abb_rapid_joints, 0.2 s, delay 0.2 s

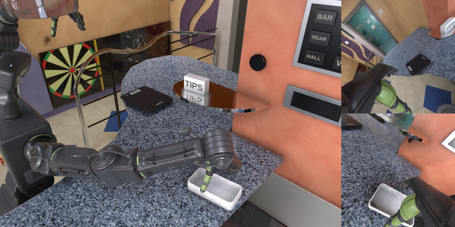R joints 148 69 -128 24 114 -101 -48, 345 -684 57, -11 15 -98, 99 14 -9, 96, tips 15 -12 123, 21 106 124, 4 106 125, -13 107 122, -28 104 102. L joints 166 -3 -96 38 -58 115 -134, 295 -10 380, 0 0 -100, -100 0 0, 96, tips 15 12 123, 21 -106 124, 4 -106 125, -13 -107 122, -28 -104 102. Torso joints 458. Camera -133 -1010 637, 58 62 -53, 72 -70 -2
T_ROB_R: MoveAbsJ [147.6,69.3,-128.1,24.3,113.8,-101.5,-47.7], vmax, fine, tool0;
T_ROB_R: g_MoveTo 96.0;
T_ROB_R: Set_thumb [15.0,-12.1,123.1];
T_ROB_R: Set_index [21.1,105.7,124.2];
T_ROB_R: Set_middle [4.0,106.3,125.3];
T_ROB_R: Set_ring [-12.5,106.7,121.6];
T_ROB_R: Set_little [-28.1,104.4,102.2];
T_ROB_L: MoveAbsJ [166.2,-2.5,-96.2,38.4,-57.9,115.2,-133.8], vmax, fine, tool0;
T_ROB_L: g_MoveTo 96.0;
T_ROB_L: Set_thumb [15.0,12.0,123.1];
T_ROB_L: Set_index [21.1,-105.6,124.2];
T_ROB_L: Set_middle [4.0,-106.2,125.3];
T_ROB_L: Set_ring [-12.6,-106.9,121.5];
T_ROB_L: Set_little [-28.2,-104.4,102.2];
Set_torso [457.6];

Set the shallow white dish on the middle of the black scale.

T_ROB_R: MoveAbsJ [141.7,69.3,-126.5,20.4,116.2,-102.3,-50.7], vmax, fine, tool0;
T_ROB_R: g_MoveTo 88.8;
T_ROB_R: Set_thumb [15.1,-4.0,124.2];
T_ROB_R: Set_index [21.0,96.2,125.5];
T_ROB_R: Set_middle [4.0,98.9,125.3];
T_ROB_R: Set_ring [-12.5,99.0,121.7];
T_ROB_R: Set_little [-28.2,99.5,105.1];
T_ROB_L: MoveAbsJ [166.3,-2.5,-96.2,38.5,-57.8,115.2,-133.8], vmax, fine, tool0;
